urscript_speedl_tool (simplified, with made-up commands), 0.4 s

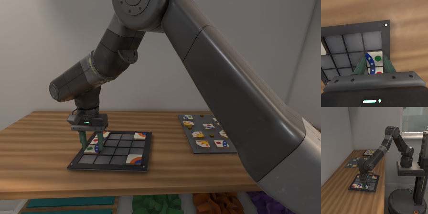R -233 356 547, 0 100 0, -100 0 2, 47. Base. Camera 387, 1 34 94, 100 -3 0

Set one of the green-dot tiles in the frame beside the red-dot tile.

speedl(in_tool([0.000, 0.000, 0.000, 0.01, 0.00, 0.00]), a=5)
rq_move(123)
set_base([0.000, 0.000, 0.000])
